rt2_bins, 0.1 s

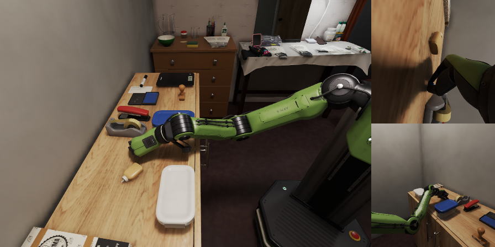R 612 -594 812, -1 -79 -61, 100 -2 0, 5, tips 15 31 124, 16 57 125, 7 44 68, -10 41 61. Camera 795 -100 1327, -51 -58 -64, -74 67 -3

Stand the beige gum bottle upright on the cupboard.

0 128 128 128 128 128 128 241 128 126 128 128 130 128 128 128 128 128 128 128
